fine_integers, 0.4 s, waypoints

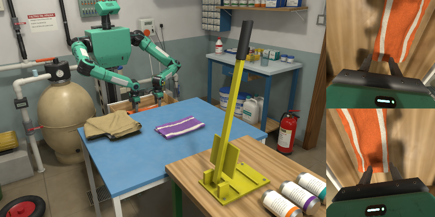R 452 17 765, -14 0 -99, 99 -2 -14, 51. L 474 206 764, -14 2 -99, -99 2 14, 50. Base. Camera 2196 -672 1586, -80 43 -41, 49 87 -5
45162,1684,76490,-21722,-21241,1540,5069,47403,20560,76441,21313,-21784,-1748,5027,0,0,0

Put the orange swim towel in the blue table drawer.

45251,1630,72443,-21657,-21175,1699,4769,47581,20551,72531,21230,-21705,-1869,4727,3,-2,1
